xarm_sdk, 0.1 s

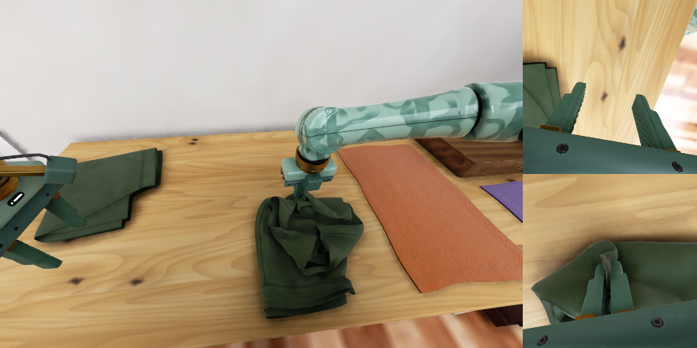R 507 -139 844, 10 2 -100, 7 -100 -1, 5. L 370 289 952, 0 1 -100, -100 3 0, 55. Base. Head -6 46. Camera 209 -8 1236, 69 -7 -72, -10 -100 0
right.set_servo_cartesian([506.9, -138.9, 844.3, -179.2, -5.7, 4.0])
right.set_gripper_position(35)
left.set_servo_cartesian([369.8, 289.0, 952.1, -179.9, 0.4, -91.8])
left.set_gripper_position(427)
base.move(0.0, 0.0, 0.0)
head.move(-5.7, 45.8)

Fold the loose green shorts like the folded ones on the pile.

right.set_servo_cartesian([496.3, -139.7, 838.7, -179.2, -5.5, 4.0])
right.set_gripper_position(23)
left.set_servo_cartesian([369.7, 288.9, 952.1, -179.9, 0.4, -92.0])
